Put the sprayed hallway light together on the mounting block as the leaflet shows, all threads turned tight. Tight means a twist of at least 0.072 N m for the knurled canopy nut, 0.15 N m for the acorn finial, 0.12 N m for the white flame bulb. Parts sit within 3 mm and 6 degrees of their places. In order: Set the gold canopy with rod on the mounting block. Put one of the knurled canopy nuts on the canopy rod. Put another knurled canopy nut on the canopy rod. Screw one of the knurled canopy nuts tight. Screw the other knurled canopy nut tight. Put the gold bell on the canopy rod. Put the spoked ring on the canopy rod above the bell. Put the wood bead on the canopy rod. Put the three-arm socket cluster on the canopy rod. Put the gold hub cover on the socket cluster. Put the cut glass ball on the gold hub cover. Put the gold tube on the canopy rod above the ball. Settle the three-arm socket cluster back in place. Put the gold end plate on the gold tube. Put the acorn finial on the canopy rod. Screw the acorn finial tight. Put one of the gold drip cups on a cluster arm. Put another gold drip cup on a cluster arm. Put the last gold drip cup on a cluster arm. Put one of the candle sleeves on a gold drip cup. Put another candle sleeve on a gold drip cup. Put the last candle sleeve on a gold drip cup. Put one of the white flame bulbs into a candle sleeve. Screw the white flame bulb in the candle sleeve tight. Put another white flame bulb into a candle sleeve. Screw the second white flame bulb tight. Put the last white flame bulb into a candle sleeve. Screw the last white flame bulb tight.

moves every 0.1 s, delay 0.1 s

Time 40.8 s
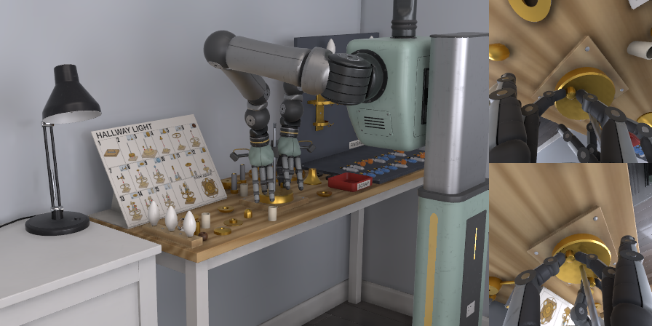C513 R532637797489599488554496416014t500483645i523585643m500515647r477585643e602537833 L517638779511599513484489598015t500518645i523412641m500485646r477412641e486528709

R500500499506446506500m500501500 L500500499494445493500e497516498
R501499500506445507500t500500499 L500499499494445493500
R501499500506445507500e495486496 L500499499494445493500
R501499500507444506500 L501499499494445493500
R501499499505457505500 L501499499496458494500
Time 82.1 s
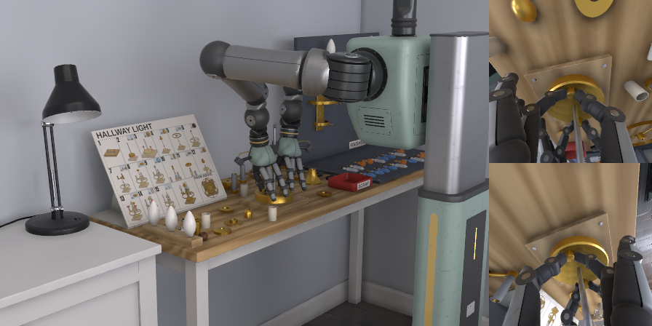C513 R532637797489599488550495413009t500485644i523583643m500512646r477579644e603540834 L517638779511599513449495586009t500515644i523416642m500488645r477419644e485531708

R501499499499507499500 L502499500501506501500r500501500
R501499499499507499500 L502499500501506501500i500503501r500501500
R501499499499506499500 L502499500501507501500
R501499499500498500500 L501499499500498500500
R501499499501495501500
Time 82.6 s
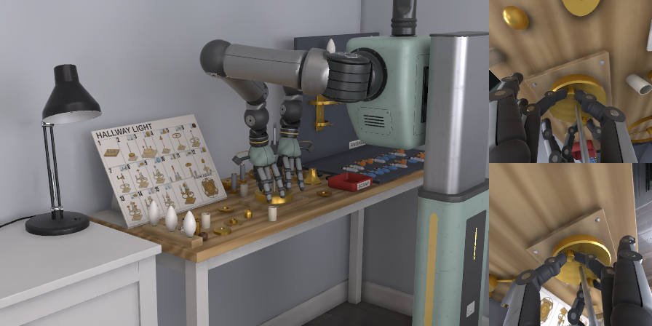C513 R532637797489599488541493409009t500485644i523583643m500512646r477579644e603541834 L517638779511599512459493591009t500515644i523421644m500488645r477422645e485531708

hold
hold
hold
L503500500501505500500
L504500500501510501500
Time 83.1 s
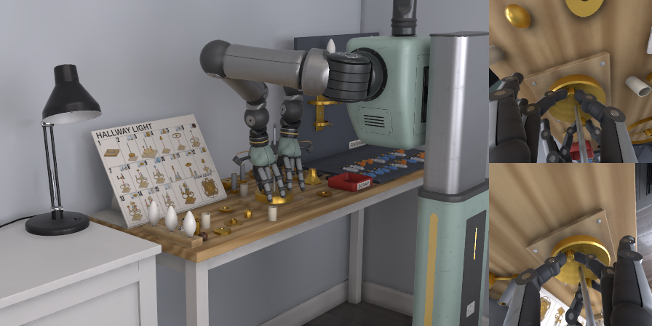C513 R532637797489599488545494411009t500485644i523583643m500512646r477579644e603541834 L517638779511599512457494590009t500515644i523421645m500489645r477422645e485531708

L504500499501512501500
L504500499502512501500
L504500499501508501500
hold
hold
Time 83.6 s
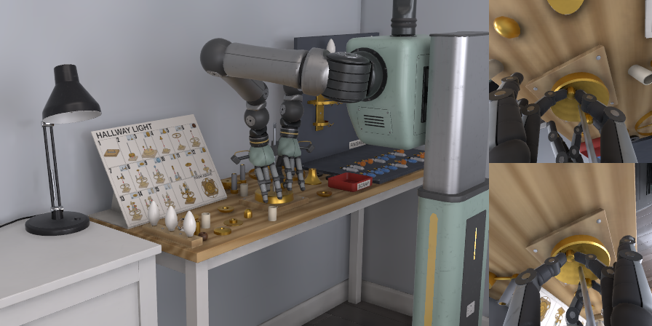C513 R532637797489599488545494411009t500486644i523583643m500512646r477579644e603541834 L517638779511599512472491596009t500515644i523421645m500488645r477422645e485530709

hold
Rt500510496i500503498m500484493
R501498499t500500501i500501500m500499500
Rt500499500m500501500
hold
Rt500500499m500500499
Rt500499499m500501499r500502499
Rt500496500i500503498m500505500r500504498
Rt500495500m500505500r500504498
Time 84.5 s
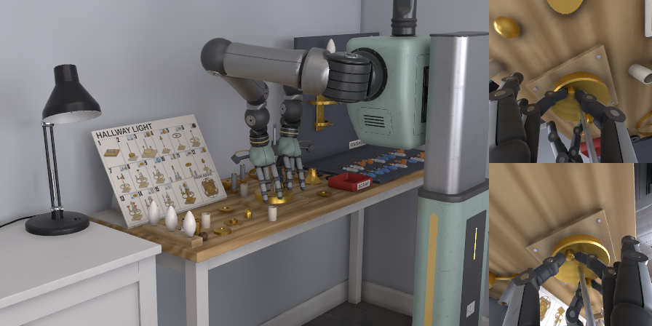C513 R532637797489599488544494411014t500483644i523584643m500515646r477579644e603541834 L517638779511599512472491596009t500515644i523421645m500488645r477422645e485530709

Rt500496500i500503498r500504498
Rt500498500i500509494r500511494
Rt500500501i500511492r500513492
Rt500500501i500512491m500501501r500513491
Rr500511492
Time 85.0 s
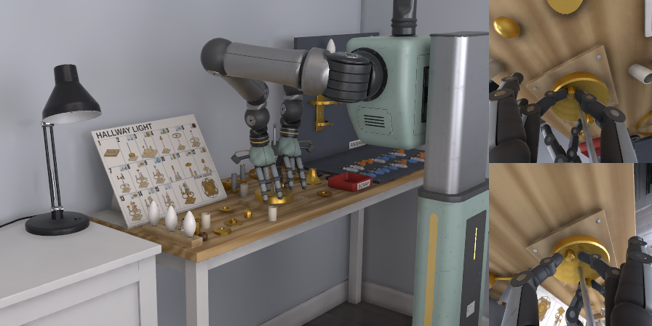C513 R532637796489599488544494411023t500478644i523594636m500519646r477592637e603541834 L517638779511599512472491596009t500515644i523421645m500488645r477422645e485530709

Ri500506495m500501500r500508494
hold
Ri500502498
R501493500r500501499
R501484500i500501499
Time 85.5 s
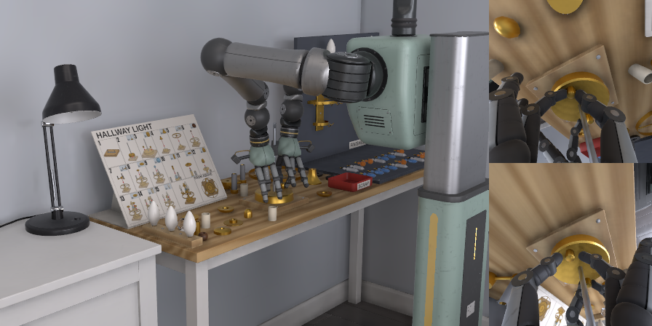C513 R532636797489599488544494411025t500478645i523601631m500520646r477602630e603540834 L517638779511599512472491596009t500515644i523421645m500488645r477422645e485530709

R503474502t500499500i500503497
R508467506501500499500i500503497
R518465515502500498500e515476505
R531467526503500497500i500503497e526468507
R539470534503500497500e534461506
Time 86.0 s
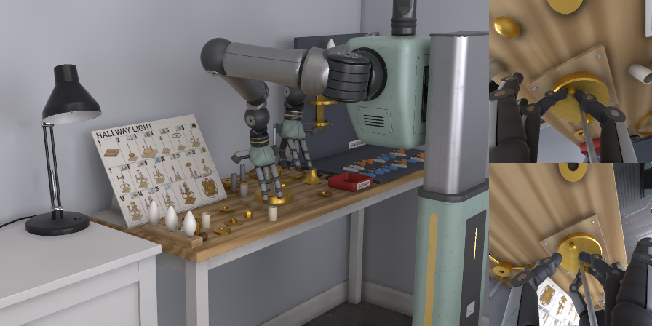C513 R540620803491599491544496410025t500478645i523600631m500520646r477602629e611529837 L517638779511599512472491596009t500515644i523421645m500488645r477422645e485530709

R542471536503500496500e537464504
R541471536503500496500e537466501
R540471535504500496500e535471499
R538472533504500496500e532473496
R534477528503500496500e528480496
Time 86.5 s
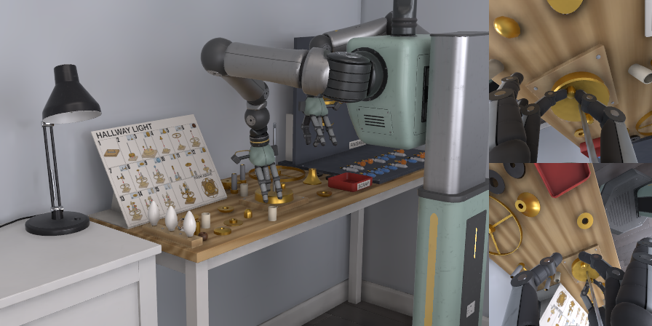C513 R561605823497600497544499410025t500478645i523600631m500520646r477602629e633511837 L517638779511599512472491596009t500515644i523421645m500488645r477422645e485530709

R525482522502500497500e520488497
R518486516502500498500
R511492509
R505496503501500499500
hold
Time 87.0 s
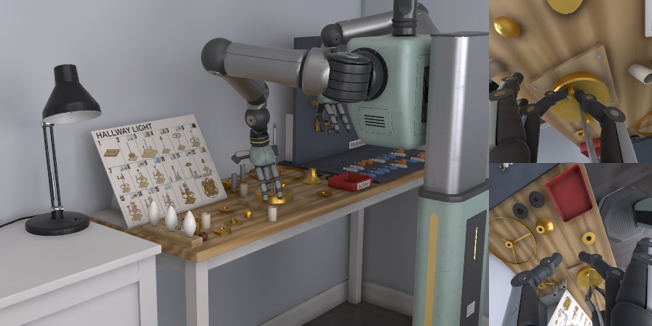C513 R570599831500600499544500410025t500478645i523600631m500520646r477602629e641508836 L517638779511599512472491596009t500515644i523421645m500488645r477422645e485530709

hold
hold
L501499499500500500500
R501499499
hold
hold
L500499499
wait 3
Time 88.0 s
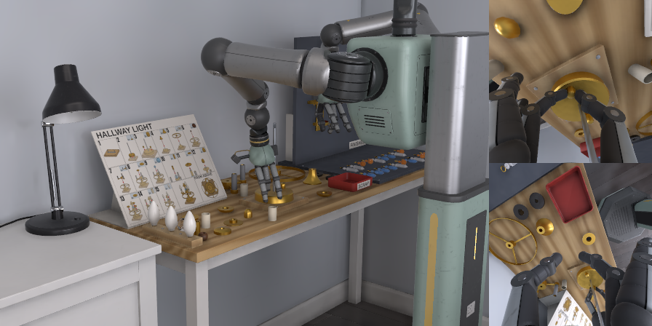C513 R570599831500600500544500410025t500478645i523600631m500520646r477602629e641508836 L517638779511599512472491596009t500515644i523421645m500488645r477422645e485530709

L502501499t500485494m500521490
L502502499t500496499m500507498
L502502498t500501500m500500501
L502502498500499499500m500499500
Lt500500499
Lt500500499m500499499
Lt500501500m500498500
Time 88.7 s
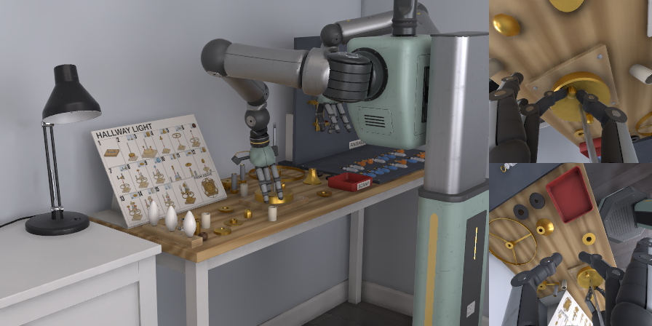C513 R570599831500600500544500410025t500478645i523600631m500520646r477602629e641508836 L517638779512599512471491595014t500518644i523421645m500487646r477422645e485530709

L501499499500499500500t500501500
L500499499500498500500m500498500
L500500499500495500500
L500500499498480498500
L500499498496464495500
L500499498495456494500
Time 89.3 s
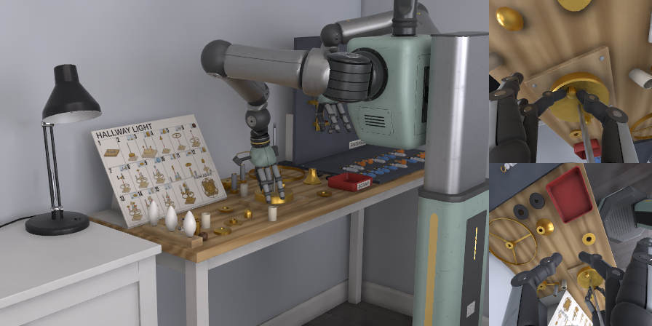C513 R570599831500600500544500410025t500478645i523600631m500520646r477602629e641508836 L518638779511599512452494587016t500519644i523421645m500485645r477422645e484533708

L500499499495454494500
L500500499495454494500t500499499e498512498
L500500498496458495500
L501500498497474497500
L501500498499490498500t500499500
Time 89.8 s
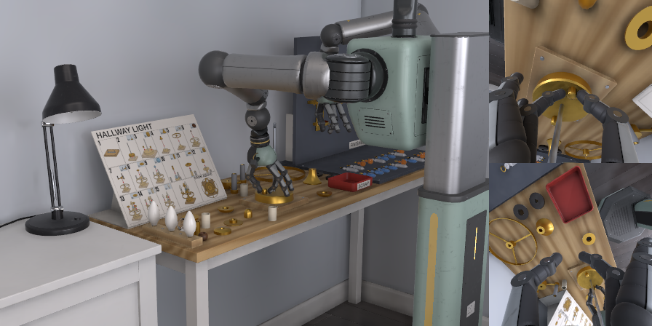C513 R570599831500600500544500410025t500478645i523600631m500520646r477602629e641508836 L517638779511599513404507527017t500519644i523421645m500485645r477422645e483539706

hold
hold
Lt500502501i500476485m500499501r500475484
L501500499500501500500m500502501
Lt500502501
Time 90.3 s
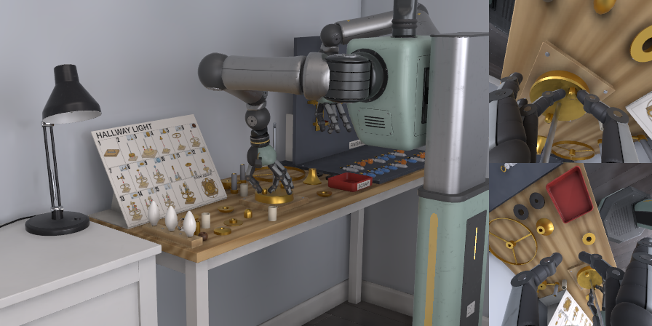C513 R570599831500600500544500410025t500478645i523600631m500520646r477602629e641508836 L518638779511599513403508523018t500519644i523409638m500484646r477409638e483539706

L500500499500501500500m500504501
L500500499500502500500m500504500
Lm500505500
Lm500506500
L500500499500501500500t500497499m500507497r500501501
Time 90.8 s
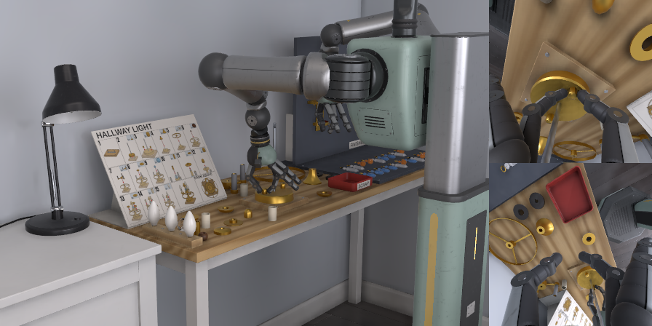C513 R570599831500600500544500410025t500478645i523600631m500520646r477602629e641508836 L518638779511599512403508524013t500520644i523398630m500489647r477397629e483539706

L500500499500502500500t500488496i500503502m500518491r500505504
L500500499501503501500t500480492i500506505m500528483r500506505
L500500499502509501500t500479491i500506505m500530481r500506505
L500499499502516502500t500486495i500506505m500522488r500506505
L500499499502519503500t500493498i500506505m500513494r500506505
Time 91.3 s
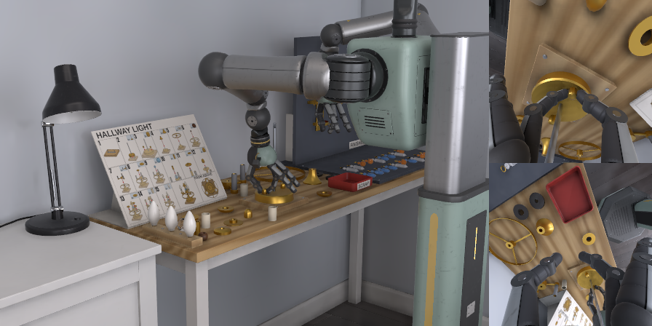C513 R570599831500600500544500410025t500478645i523600631m500520646r477602629e641508836 L518638779511599513406506534009t500517644i523403634m500491646r477403634e483539706

L500499499502519503500i500507505r500507505
L500499499502520502500t500491497i500507504m500517492r500507504
L500499499502519502500t500488495i500504503m500520489e502493503
L500499499502514502500t500486494i500505503m500523487r500505503
L500499498501509501500t500484493i500505503m500526485r500507504
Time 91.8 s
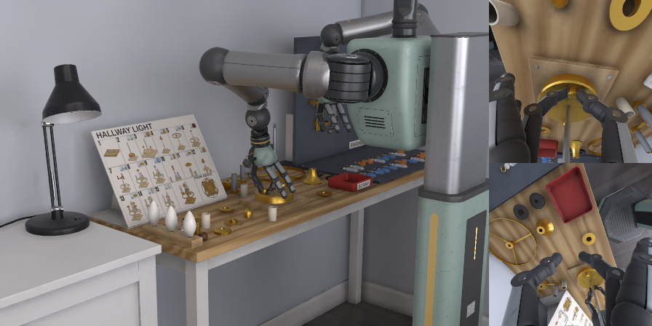C513 R570599831500600500544500410025t500478645i523600631m500520646r477602629e641508836 L518638779511599512424500565010t500518644i523412641m500491646r477413641e484535708

L499499498501507501500t500482492i500502501m500528483
L499499498501507501500t500481491i500501501m500529482
L500498498501506501500i500502501
L500498498501506501500i500501500r500502501
L499499498501507501500t500482492i500498499
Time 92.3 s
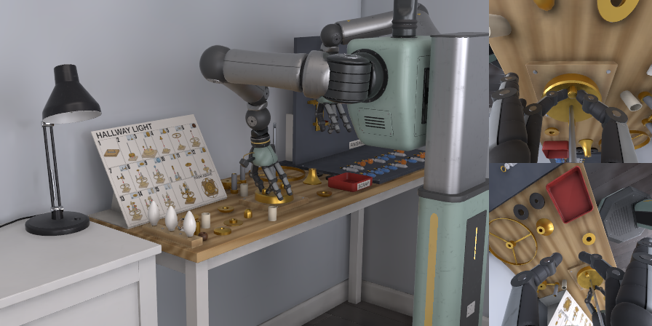C513 R570599831500600500544500410025t500478645i523600631m500520646r477602629e641508836 L518638779511599513433498574009t500517644i523417643m500491646r477420644e484534708

L499499498500507501500i500501500
L499498498500506501500
L499498498501506501500i500500499
L499499498501507501500i500502501
L499498498501508501500i500504502
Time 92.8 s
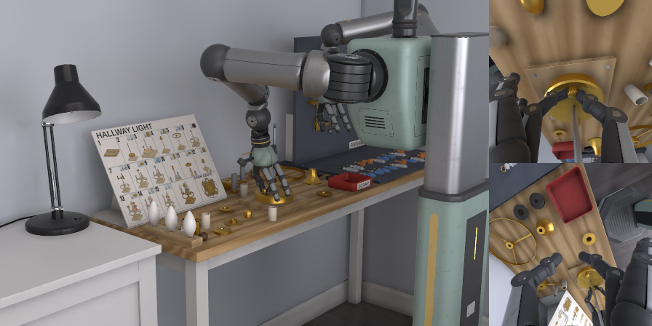C513 R570599831500600500544500410025t500478645i523600631m500520646r477602629e641508836 L518638779511599512443496582008t500517644i523417643m500491646r477421645e485534708

L498498498501512502500
L498498497502516503500
L497498497502519503500
L497498498502518503500
L497498498502511502500
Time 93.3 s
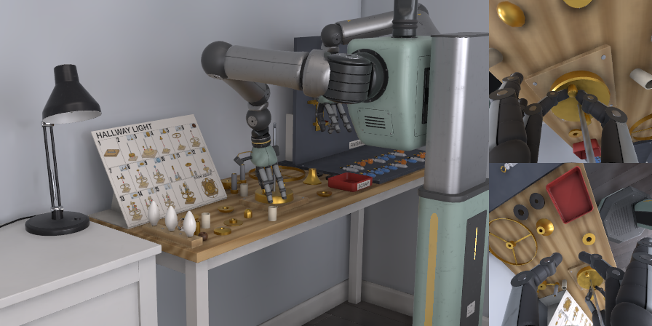C513 R570599831500600500544500410025t500478645i523600631m500520646r477602629e641508836 L518638779511599512468492595007t500516643i523421645m500492645r477421645e485532709

L496498498501504501500
hold
hold
L500499499500500500500
hold
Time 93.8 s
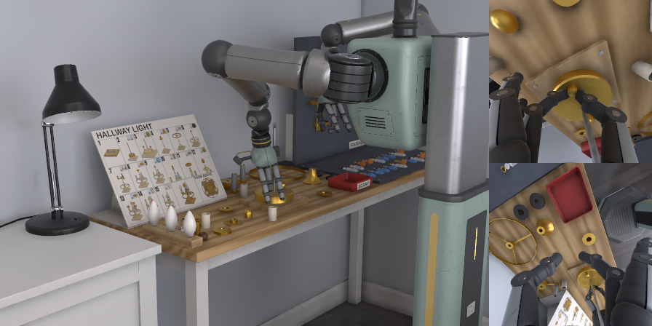C513 R570599831500600500544500410025t500478645i523600631m500520646r477602629e641508836 L519639779512599512473491596004t500515643i523421645m500493645r477421645e485532709

Lt500482492i500501500m500527484
Lm500524486
Lt500485493m500522488
L495498497t500494497m500511495
L492497497500498501500t500501500i500499500m500500499
Lt500501500m500500499
L493498497t500501500m500501499
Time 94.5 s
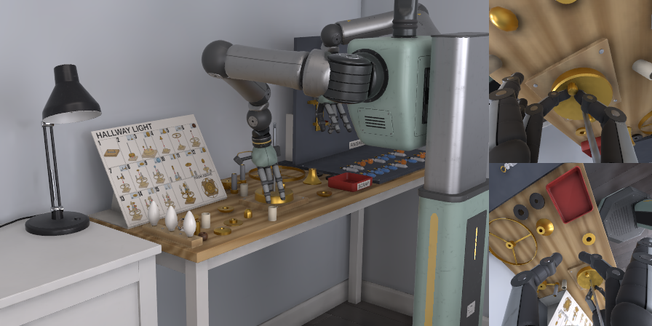C513 R570599831500600500544500410025t500478645i523600631m500520646r477602629e641508836 L519638779512599512472491596006t500515643i523421645m500492645r477421645e485531709

Lm500502499
Lt500501499m500501498
L496499498500498500500t500501499
Lt500501499
L499499499500498500500m500504497
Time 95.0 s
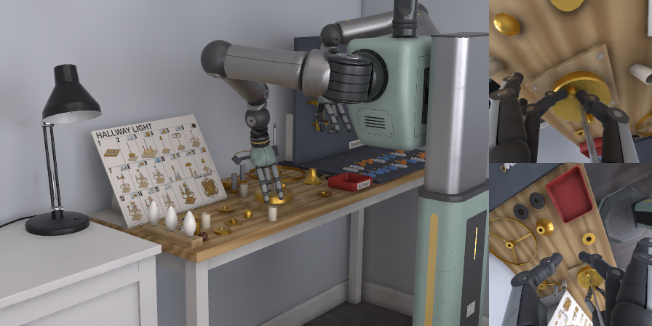C513 R570599831500600500544500410025t500478645i523600631m500520646r477602629e640508836 L517638779512599512471491595013t500519643i523421645m500488645r477421645e485531708

L500499499500497500500
L500499499498485498500m500505497
L500499499497468496500t500503501i500494497m500501500r500495497
L500499499496457495500t500501501i500477485r500478485
L500499499495454494500t500497500i500483489m500505499r500483489
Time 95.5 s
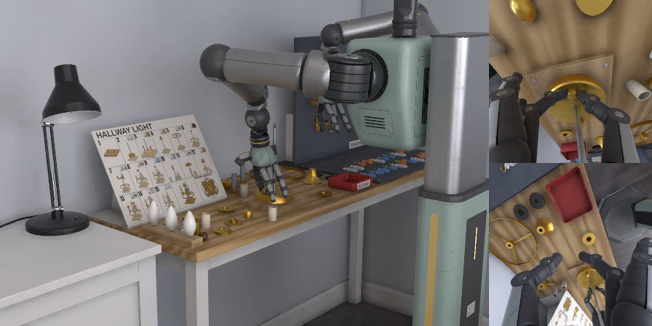C513 R570599831500600500544500410025t500478645i523600631m500520646r477602629e641508836 L517638779511599513434498575015t500521644i523413641m500488645r477414641e484535707

L501499499495455494500t500495499i500497498m500508497r500496498e499511499
L501499500495455494500t500500501i500493494m500493502r500492494
L500499500497468496500t500501502m500491503
L500499499499486498500m500490503
Lm500497501
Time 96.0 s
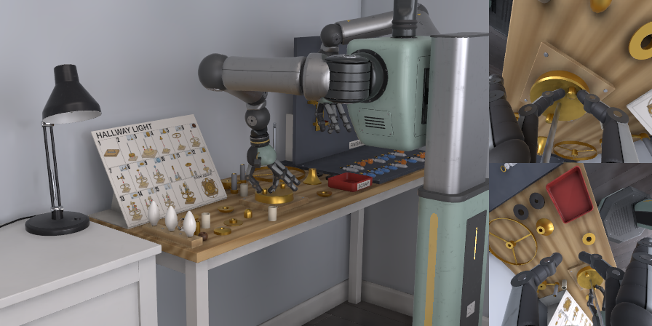C513 R570599831500600500544500410025t500478645i523600631m500520646r477602629e641508836 L517638779511599513403508523020t500520645i523400631m500482647r477399631e483540706

L501500498500500500500
Lm500502499
Lt500499500m500503499
Lt500495500m500506500
Lt500494500
L501500498500501500500t500499500m500506500
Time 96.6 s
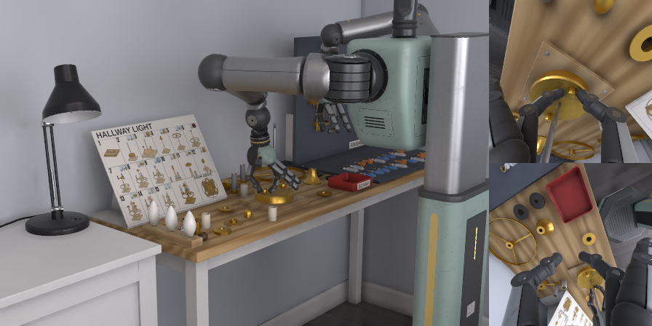C513 R570599831500600500544500410025t500478645i523600631m500520646r477602629e641508836 L517638779511599513403508523015t500518646i523398630m500485647r477398629e483540706

Lm500506499
Lm500506499
L501500498500501500500t500491497i500501501m500509496
L500500498500502500500t500482493i500506505m500520490r500503503
Lt500475488m500530482r500507505
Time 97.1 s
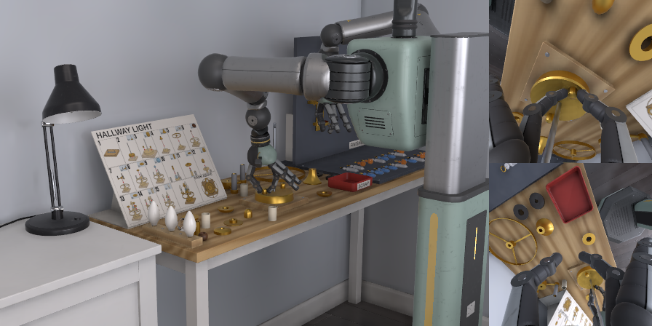C513 R570599831500600500544500410025t500478645i523600631m500520646r477602629e641508836 L517638779511599513403507525011t500518645i523399631m500489646r477398630e483540706

Li500506505r500508506
L501499499500501500500i500506505m500530482r500506505
L501499499501507501500i500507505r500507505
L501499498502514502500i500507505
L501499498502518502500r500507504
